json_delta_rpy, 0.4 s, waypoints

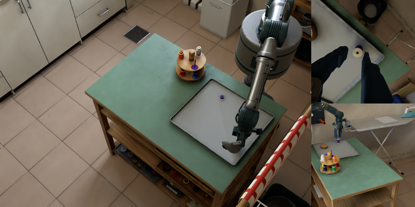R 739 -79 893, -1 0 -100, 100 -6 -1, 41. Base. Camera 1568 -210 2331, -55 -18 -81, -26 96 -4

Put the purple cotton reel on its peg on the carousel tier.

{"arm": {"position": {"x": 0.1, "y": -0.5, "z": -2.4}, "rotation": {"roll": 0.0, "pitch": -0.3, "yaw": 0.0}}, "base": {"forward": 0.4, "left": 0.2, "turn_left": 0.0}}
